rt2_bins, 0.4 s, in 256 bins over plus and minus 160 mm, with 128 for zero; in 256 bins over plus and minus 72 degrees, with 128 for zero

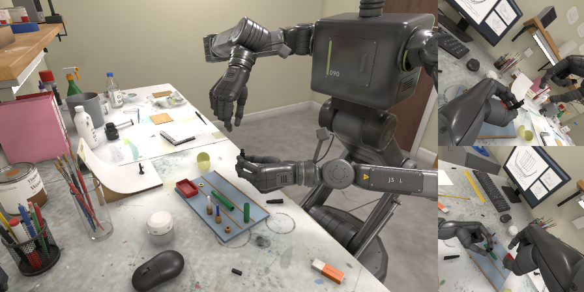R 522 -21 229, 0 -1 -100, 94 34 -1, 10, tips 15 29 124, 15 65 125, 6 44 74, -10 40 66, -21 39 60. L 520 18 139, 9 -99 -10, -100 -9 2, 6, tips 14 -35 124, 24 -56 125, 5 -56 125, -11 -43 56, -22 -42 51. Base. Camera 898 478 511, -48 -73 -48, -82 57 -4

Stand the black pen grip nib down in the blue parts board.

0 127 145 109 128 128 128 227 128 128 128 128 128 128 128 128 128 128 128 128 128 128 128 128 128 128 128 128 128 255 128 128 128 128 128 128 128 128 128 128 128 128 128 128 128 128 128 128
